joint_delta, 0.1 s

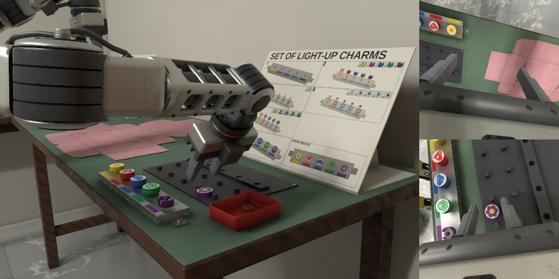R joints 82 60 -89 76 -53 75 -82, 495 -278 832, 0 64 -77, 100 0 0, 42. L joints 119 24 -92 94 -63 98 -109, 403 61 1021, 0 0 -100, 0 100 0, 110. Torso joints 293. Base. Camera 123 -877 1051, 53 82 -22, 84 -55 -3

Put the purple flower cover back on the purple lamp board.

R491498500497499494494500 B500500500
